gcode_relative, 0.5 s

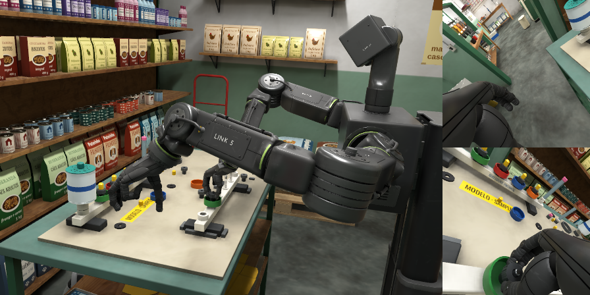R 502 -67 103, -1 1 -100, 86 -50 -1, 19, tips 12 21 104, 20 52 105, 5 54 106, -9 34 48, -18 34 43. L 529 410 264, 0 0 -100, -98 -21 0, 69, tips 13 2 105, 20 -80 105, 5 -80 105, -8 -33 55, -18 -33 50. Base. Camera 207 1061 598, 23 -93 -28, -97 -25 5

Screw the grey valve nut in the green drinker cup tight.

T1 G91 G1 X-1.0 Y-2.8 Z1.7 A0.0 B-0.9 C-43.6 S4.1
T1 M100 (ring) 0.2 0.8 -0.9
T1 M100 (little) -0.3 0.9 -0.8
T2 G91 G1 X0.1 Y0.1 Z-0.1 A0.0 B0.0 C0.0 S69.0
